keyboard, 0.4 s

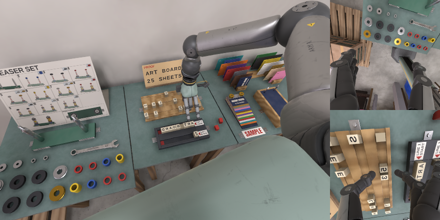R 110 626 460, 3 100 -8, 24 -8 -97, 44, tips 0 -32 145, 23 102 129, 0 30 147, -23 100 131. L -523 331 25, 0 100 0, 92 0 39, 126, tips 0 76 145, 23 -74 147, 0 -74 147, -23 -74 147. Base. Head -23 56. Camera 1508, 0 83 56, 100 0 0

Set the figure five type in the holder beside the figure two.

R> f8 x7 thumb 0 5 0 middle 0 -4 0
